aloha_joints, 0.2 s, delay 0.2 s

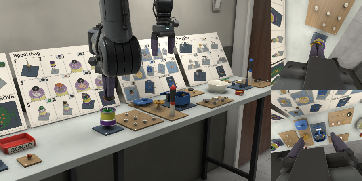R joints 84 62 -110 115 -67 -13 141, 379 -320 1033, 0 0 -100, 0 -100 0, 94. L joints -16 3 -25 112 -31 -98 -26, 275 64 933, 0 0 -100, -99 -14 0, 7. Torso joints 619. Camera -637 734 1254, 72 -64 -27, -66 -75 0
[-0.275, 0.051, -0.445, 1.961, -0.539, -1.707, -0.452, 0.07, 1.463, 1.078, -1.926, 2.002, -1.177, -0.228, 2.458, 1.00, 0.619]

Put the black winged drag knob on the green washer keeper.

[-0.333, 0.109, -0.437, 1.998, -0.500, -1.665, -0.365, 0.00, 1.463, 1.077, -1.926, 2.003, -1.178, -0.230, 2.459, 1.00, 0.619]
